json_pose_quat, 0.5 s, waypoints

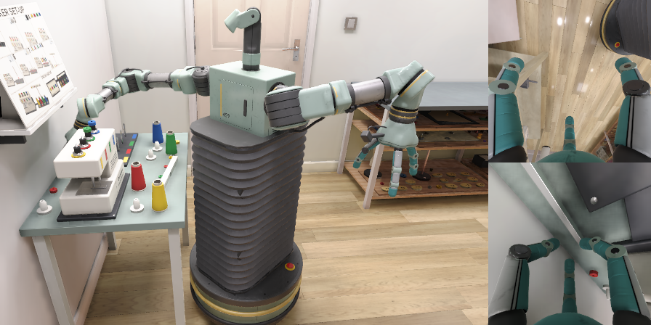R 523 -491 47, 37 -18 -91, 23 97 -10, 37, tips 0 -27 147, 23 13 147, -23 13 147. L 163 586 278, 0 0 -100, 0 -100 0, 142, tips 0 82 147, 71 -41 147, -71 -41 147. Base. Camera 989 814 698, -67 -58 -46, -66 75 3
{"right": {"position": [0.523, -0.491, 0.047], "rotation": [0.199, 0.104, 0.972, -0.073], "gripper": 0.037, "thumb": [0.000, -0.027, 0.147], "index": [0.023, 0.013, 0.147], "middle": [-0.023, 0.013, 0.147]}, "left": {"position": [0.163, 0.586, 0.278], "rotation": [0.000, 1.000, 0.000, -0.001], "gripper": 0.142, "thumb": [0.000, 0.082, 0.147], "index": [0.071, -0.041, 0.147], "middle": [-0.071, -0.041, 0.147]}, "base": [0.000, 0.000, 0.000]}

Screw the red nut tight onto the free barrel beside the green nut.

{"right": {"position": [0.613, -0.417, 0.029], "rotation": [0.159, 0.101, 0.982, 0.028]}, "left": {"rotation": [0.000, 1.000, 0.000, -0.002]}}
